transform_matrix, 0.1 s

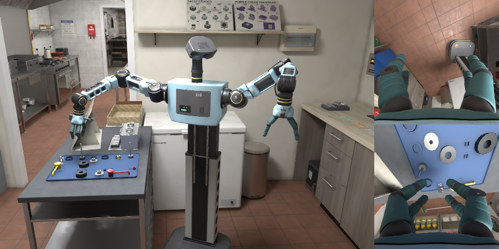R 256 -671 181, 5 -13 -99, 96 28 1, 36, tips 19 -26 131, 19 26 131, -19 26 131, -19 -26 131. L 344 477 368, 0 0 -100, 0 -100 0, 112, tips 19 66 131, 19 -66 131, -19 -66 131, -19 66 131. Base. Camera 1663 513 820, -90 -32 -31, -34 94 1
right matrix: -0.280 0.959 0.047 0.256 0.950 0.284 -0.132 -0.671 -0.140 0.007 -0.990 0.181; gripper: 0.036; thumb: 0.019 -0.026 0.131; index: 0.019 0.026 0.131; middle: -0.019 0.026 0.131; ring: -0.019 -0.026 0.131
left matrix: 1.000 0.000 0.000 0.344 0.000 -1.000 -0.001 0.477 0.000 0.001 -1.000 0.368; gripper: 0.112; thumb: 0.019 0.066 0.131; index: 0.019 -0.066 0.131; middle: -0.019 -0.066 0.131; ring: -0.019 0.066 0.131
base: 0.000 0.000 0.000

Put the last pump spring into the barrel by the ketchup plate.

right matrix: -0.280 0.959 0.047 0.257 0.949 0.284 -0.134 -0.671 -0.142 0.007 -0.990 0.181; index: 0.019 0.027 0.131; middle: -0.019 0.025 0.131
left matrix: 1.000 0.000 -0.001 0.344 0.000 -1.000 -0.001 0.478 -0.001 0.001 -1.000 0.368
base: -0.008 -0.020 0.069
